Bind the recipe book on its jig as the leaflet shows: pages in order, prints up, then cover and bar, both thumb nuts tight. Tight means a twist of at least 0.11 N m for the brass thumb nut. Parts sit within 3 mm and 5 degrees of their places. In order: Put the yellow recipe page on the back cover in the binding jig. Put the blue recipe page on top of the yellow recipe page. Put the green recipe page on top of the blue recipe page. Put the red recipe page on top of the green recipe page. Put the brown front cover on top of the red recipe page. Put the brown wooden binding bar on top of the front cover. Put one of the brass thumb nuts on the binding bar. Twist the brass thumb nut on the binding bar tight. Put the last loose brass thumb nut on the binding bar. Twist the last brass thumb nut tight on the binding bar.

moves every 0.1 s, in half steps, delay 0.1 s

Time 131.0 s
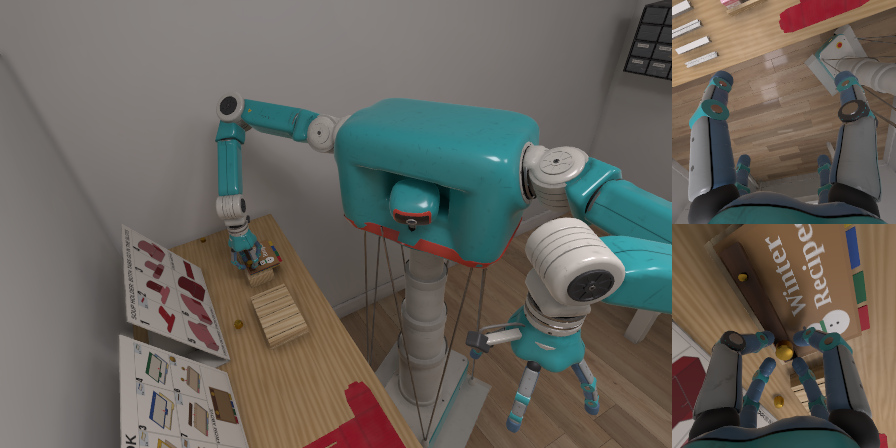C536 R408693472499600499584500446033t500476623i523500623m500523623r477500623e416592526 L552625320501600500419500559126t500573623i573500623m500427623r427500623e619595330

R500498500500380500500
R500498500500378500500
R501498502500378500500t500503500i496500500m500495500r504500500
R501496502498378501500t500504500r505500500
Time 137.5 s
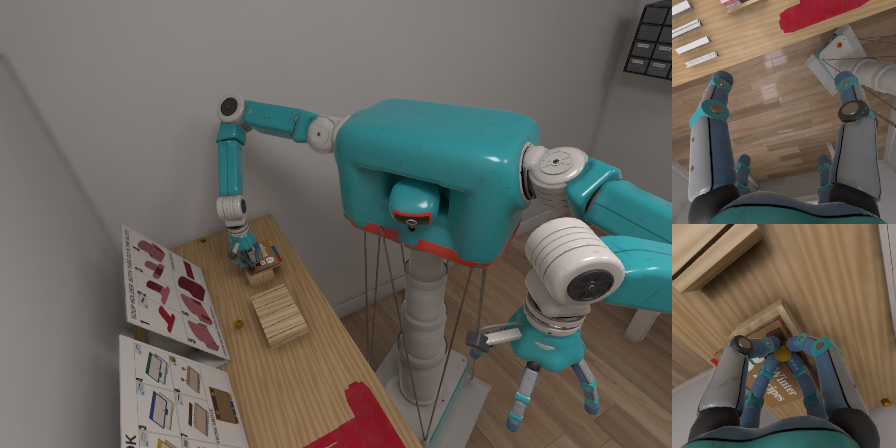C536 R408694472499600500436499577017t500484623i514500623m500514623r484500623e416593527 L552625320501600500419500559126t500573623i573500623m500427623r427500623e619595330

Rt500496500i504500500m500504500r497500500
Rt500495500i507500500m500508499r494500499
Rm500507500r495500500
Rm500505500
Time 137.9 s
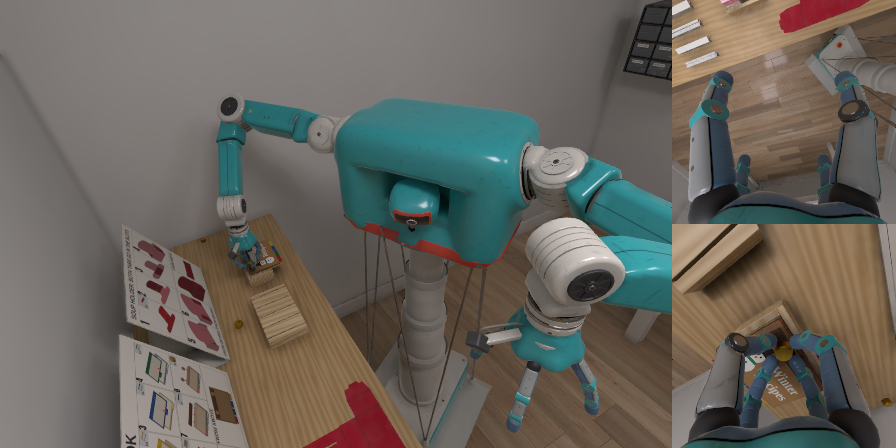C536 R408694472499600500436499577028t500479622i520500623m500521623r479500623e416593527 L552625320501600500419500559126t500573623i573500623m500427623r427500623e619595330

Rt500498500
Rr499500500
R500482500t500499501
R502462499499502498500i501500500
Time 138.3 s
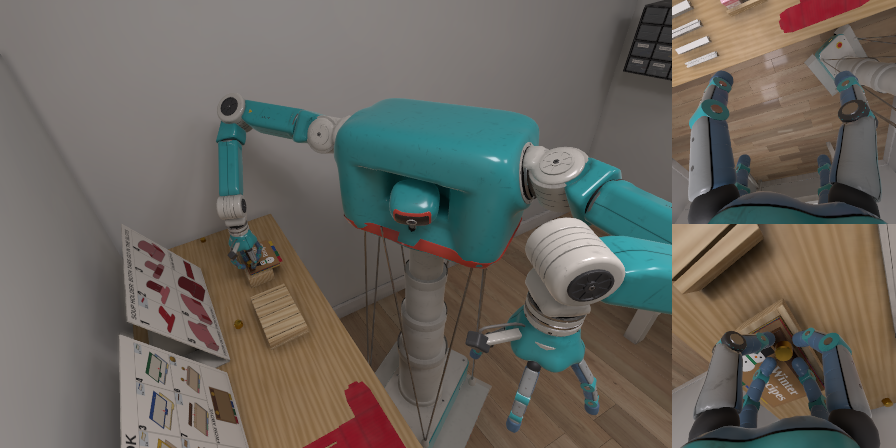C536 R408692472499600500436499577032t500477623i522500623m500523623r478500623e416592527 L552625320501600500419500559126t500573623i573500623m500427623r427500623e619595330

R502450499
R500450500500500500500
R500464500
hold
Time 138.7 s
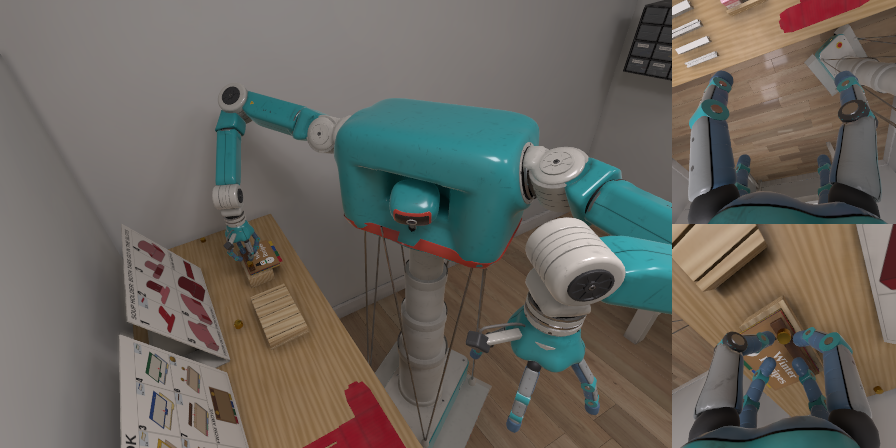C536 R408683472499600499437500578032t500477623i523500623m500523623r478500623e418585529 L552625320501600500419500559126t500573623i573500623m500427623r427500623e619595330

hold
hold
R493502508500496500500
R483506518500492500500
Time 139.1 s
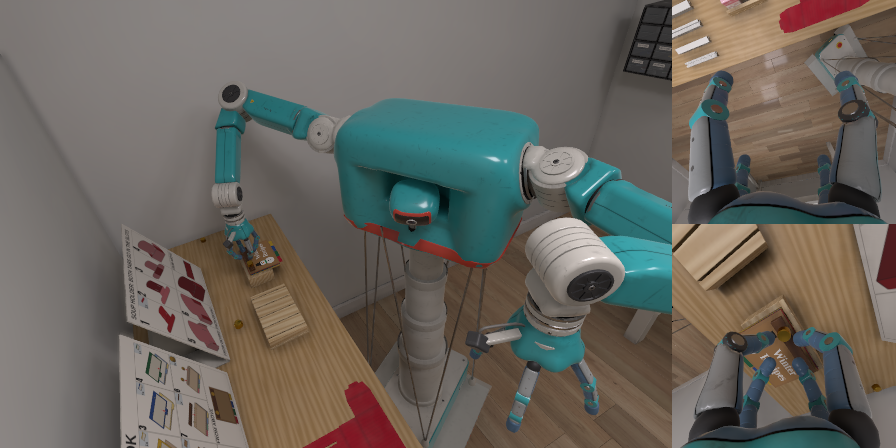C536 R408683472499600499436500577032t500477623i523500623m500523623r478500623e418585529 L552625320501600500419500559126t500573623i573500623m500427623r427500623e619595330

R465510532500486500500
R449512545500482500500
R432514561500480500500
R421516573500478500500
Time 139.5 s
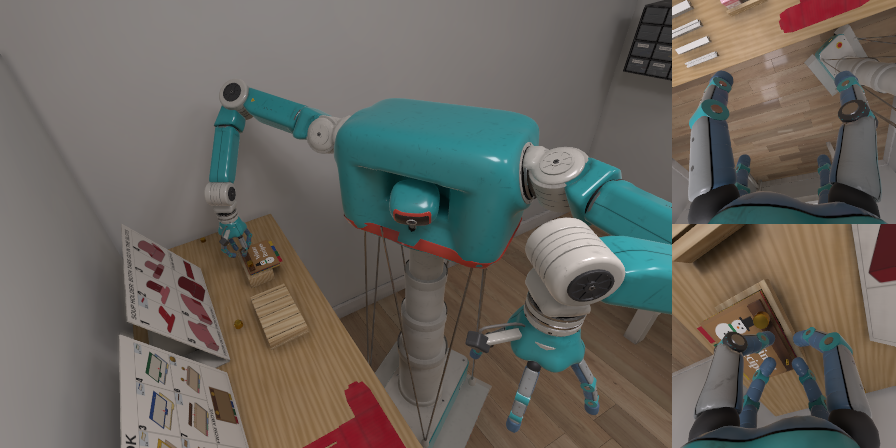C536 R397686482499600499427500569032t500477623i523500623m500523623r478500623e420583530 L552625320500600500419500559126t500573623i573500623m500427623r427500623e619595330

R411516581500478500500
R408518583500478500500
R408520583500476500500
R410518582500476500500
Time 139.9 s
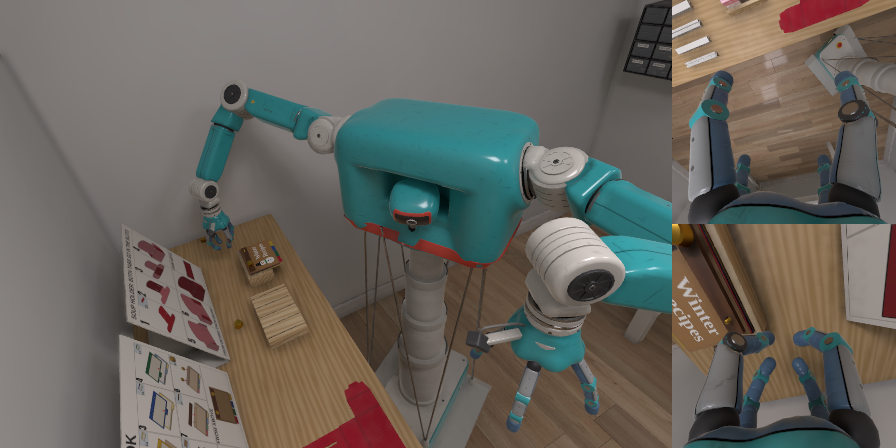C536 R378691499499600499417500556032t500477623i523500623m500523623r478500623e419586531 L552625320500600500419500559126t500573623i573500623m500427623r427500623e619595330

R411516581500478500500
R414516577501478502500
R426516566501476502500
R440514554500478500500
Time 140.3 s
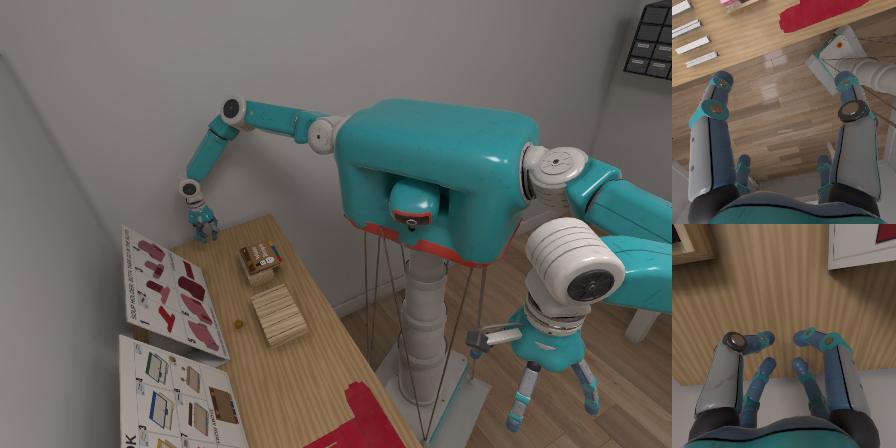C536 R360695515499600499409500541032t500477623i523500623m500523623r478500623e417597529 L552625320500600500419500559126t500573623i573500623m500427623r427500623e619595330

R459510538500484500500
R475506522501490502500
R488502511501494502500
hold
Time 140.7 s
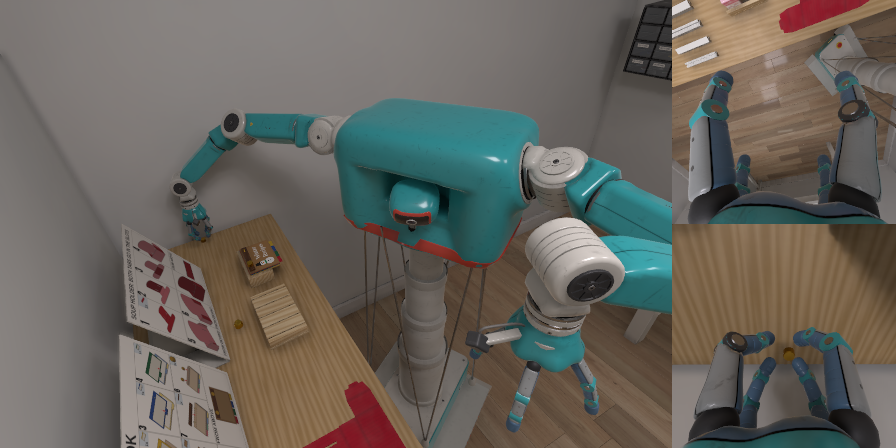C536 R354697521499600499406500533032t500477623i523500623m500523623r478500623e415605527 L552625320500600500419500559126t500573623i573500623m500427623r427500623e619595330

R501498502
hold
R500498504501500502500
R491506514510500506500
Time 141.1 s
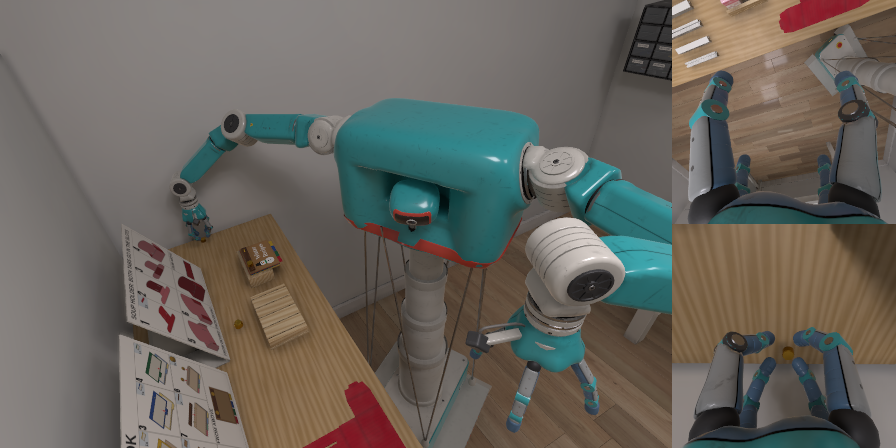C536 R354697521499600499406499533032t500477623i523500623m500523623r478500623e415604527 L552625320501600500419500559126t500573623i573500623m500427623r427500623e619595330

R481516524518500509500
R477524530522500511500
R477530530522500511500
R484532522516500509500
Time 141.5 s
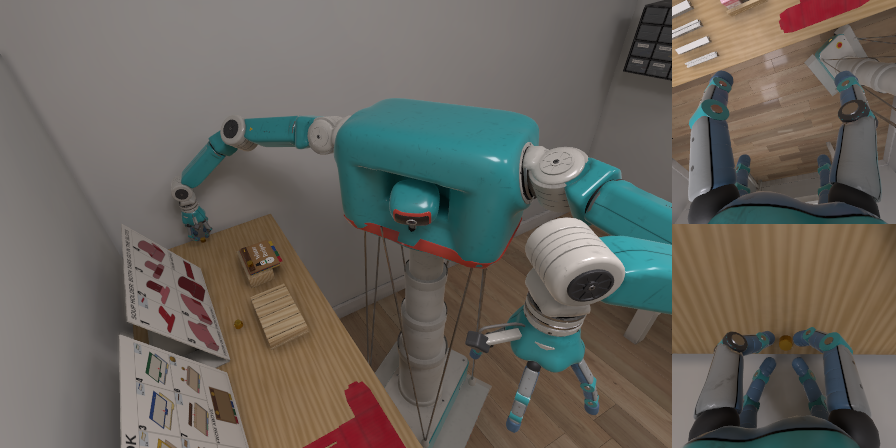C536 R349702527492599514406488532032t500477623i523500623m500523623r478500623e414610524 L552625320500600500419500559126t500573623i573500623m500427623r427500623e619595330

R492532511509500504500
R498522505
R501512502t500504500i497500500m500496500r504500500
R504502498498498501500t500504499i497500499m500496499r504500499
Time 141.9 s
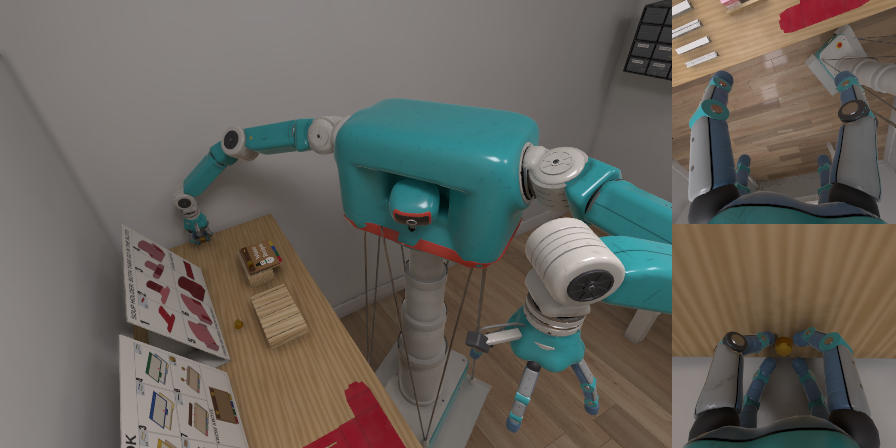C536 R348707529490598518406485532031t500478623i522500623m500522623r478500623e414615521 L552625320501600500419500559126t500573623i573500623m500427623r427500623e619595330

R505500493495500498500t500507497i491500497m500491497r510500496
R505498488491500496500t500502500i499500500m500499500r502500500
R509500484488500495500t500504498i495500498m500495498r505500498e497500499
R512500480485500492500t500503499i496500499m500496499r504500499e502498499
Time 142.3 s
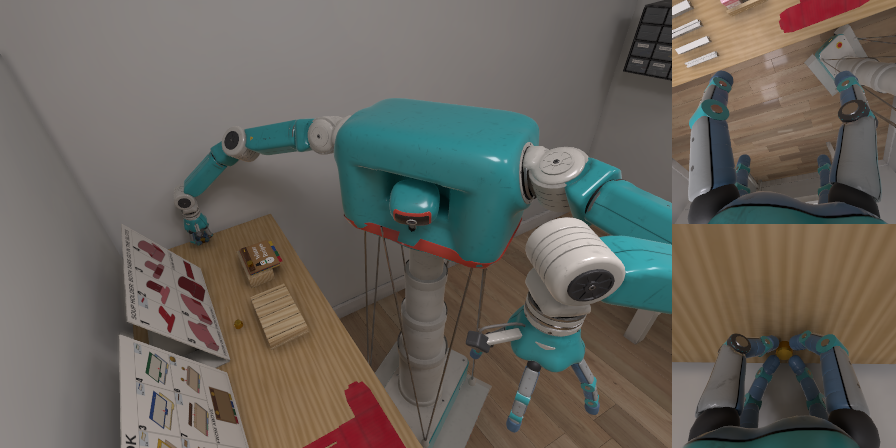C536 R349708526492599512406489532021t500483622i518500622m500517622r483500622e414615522 L552625320501600500419500559126t500573623i573500623m500427623r427500623e619596330

R513500477484500491500t500504498i495500498m500494498r506500498
R513500477485500492500
R511500478486500494500t500496502i504500503m500504502r495500502
R509502484491500496500t500494503i506500504m500505503r494500503
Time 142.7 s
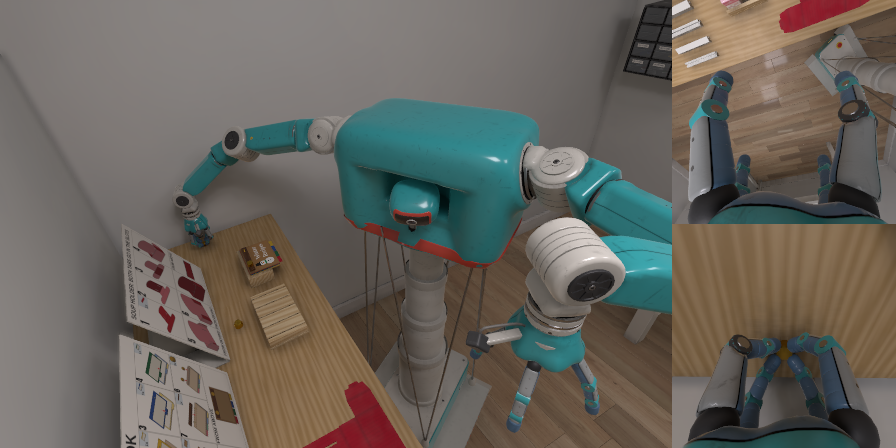C536 R352707521498600501406497533016t500486621i515500621m500515621r485500621e414615522 L552625320500600500419500559126t500573623i573500623m500427623r427500623e619595330

R506502490496500497500t500499502i502500503r495500502
R503502496t500503501i496500501m500502501r499500501
R500498504t500505500i494500500
Rt500505500i493500499
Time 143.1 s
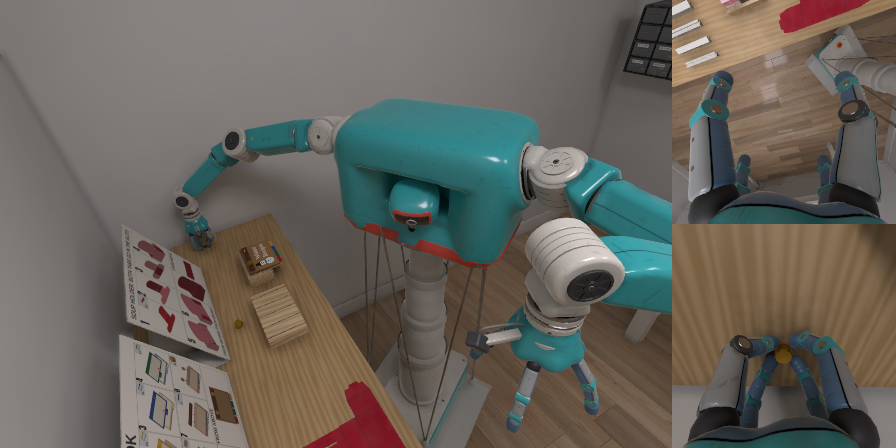C536 R352708520499600499406499533021t500485623i515500624m500520624r481500623e414616522 L552625320501600500419500559126t500573623i573500623m500427623r427500623e619596330

Rt500505500i493500499
Rt500505500i494500500
Rt500505500i494500500
R500490500500498500500t500503499i498500499m500498499r502500499
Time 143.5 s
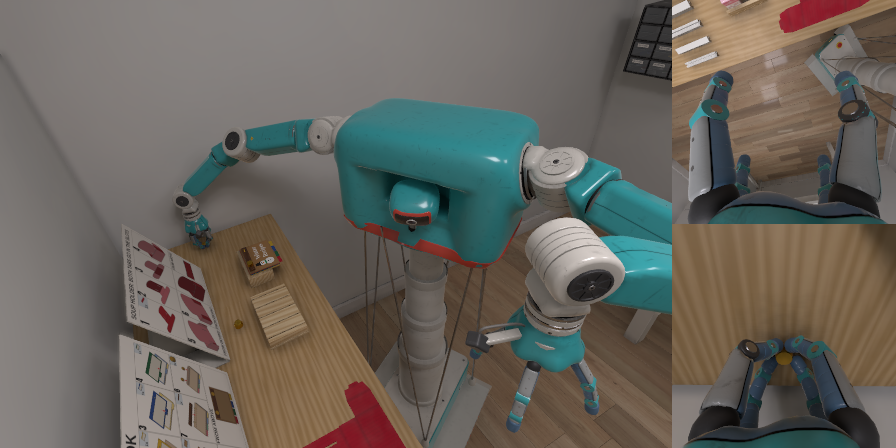C536 R352708520499600499406499533016t500490624i510500624m500520624r481500624e414616522 L552625320501600500419500559126t500573623i573500623m500427623r427500623e619595330

R502458499500486500500t500503498i493500496m500492497r508500497
R504424498500468500500t500506495i489500492m500486494r514500494
R510416497500442500500t500509494i484500490m500483492r517500492
R516428492499420498500i485500491
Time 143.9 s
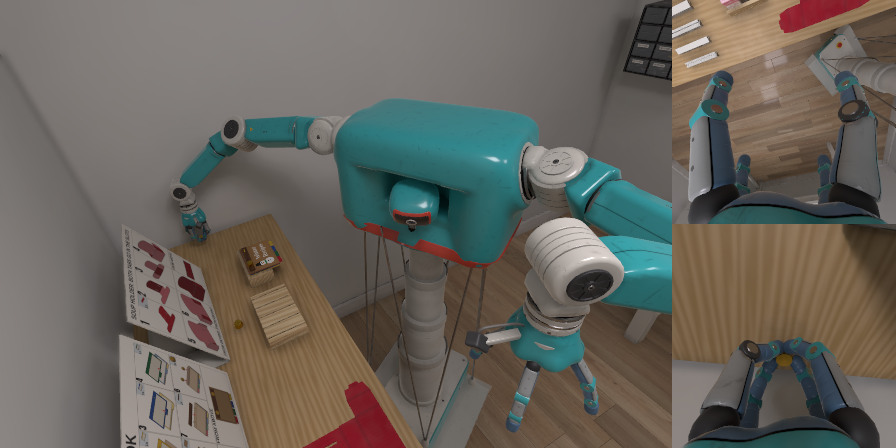C536 R353696520498600500400498509012t500493622i507500622m500518623r483500623e415604527 L552625320501600500419500559126t500573623i573500623m500427623r427500623e619595330

R521444489499410498500m500483491r517500491
R524454485499406498500
R531464481500406500500
R536470479500406500500
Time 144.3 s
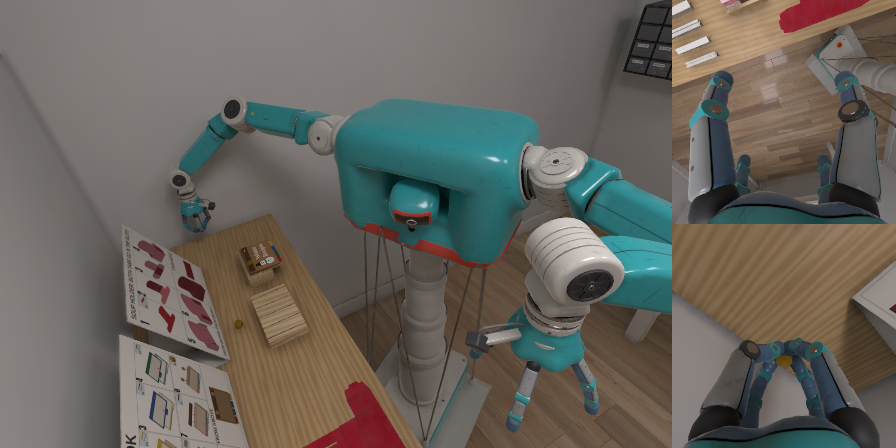C536 R358686516498600500417499444011t500493622i507500622m500518623r483500623e418593531 L552625320501600500419500559126t500573623i573500623m500427623r427500623e619596330

R540476477499406498500
R543482475499408498500
R546486471499408498500
R548488470499406498500
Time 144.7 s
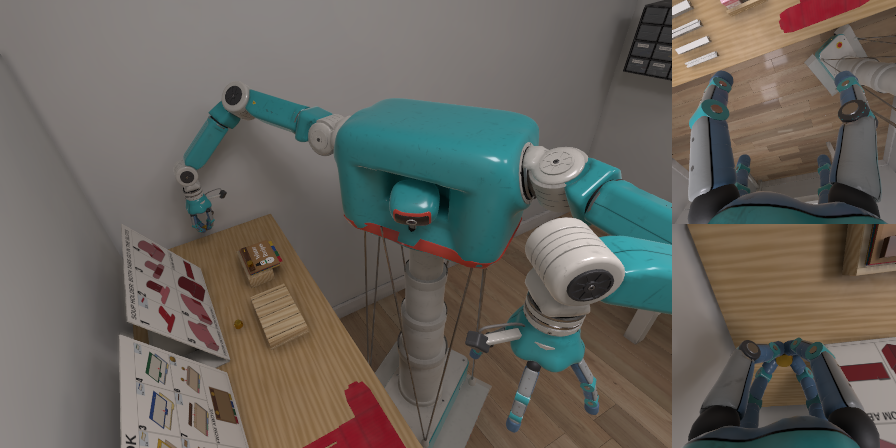C536 R368682511499600499472499404011t500493621i507500622m500518623r483500623e421584532 L552625320501600500419500559126t500573623i573500623m500427623r427500623e619595330

R547490473500406500500
R547494473500406500500
R547496473499406498500
R546496471499408498500
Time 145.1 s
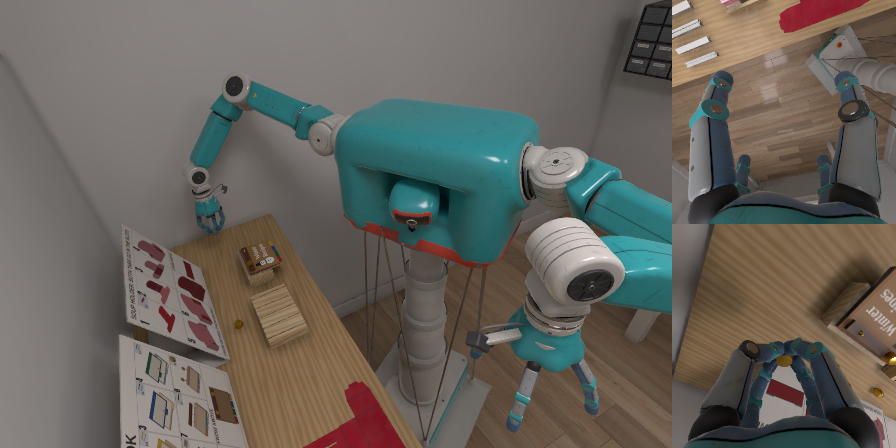C536 R378681504499600500541500409011t500493621i507500622m500518623r483500623e423578532 L552625320501600500419500559126t500573623i573500623m500427623r427500623e619595330

R548498470500408500500i487501492m499483491r517501491
R549498472498406501500i487501492m499483491r517501491
R547500473499406498500t500507496i487501492m499483491r517501491
R545500474500408500500i487501492m498483491r517501491
